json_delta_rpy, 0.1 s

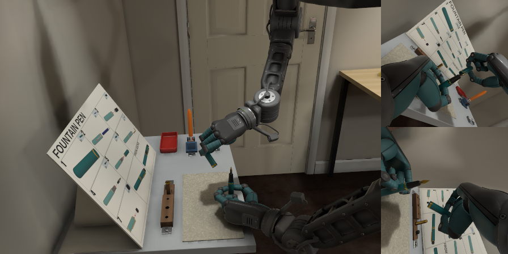R 282 -76 122, 76 -8 -65, 43 80 41, 3, tips 17 33 107, 18 57 108, 7 45 63, -10 43 55. L 216 -28 49, 16 -99 0, -99 -16 1, 3, tips 18 -34 106, 18 -58 108, 6 -45 63, -10 -43 56. Base. Camera 309 643 559, 0 -90 -44, -100 3 -6

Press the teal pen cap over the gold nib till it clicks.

{"right": {"position": {"x": -4.0, "y": 3.5, "z": 8.9}, "rotation": {"roll": -2.3, "pitch": -4.1, "yaw": 4.0}, "grip": 0.00}, "left": {"grip": 0.00}}
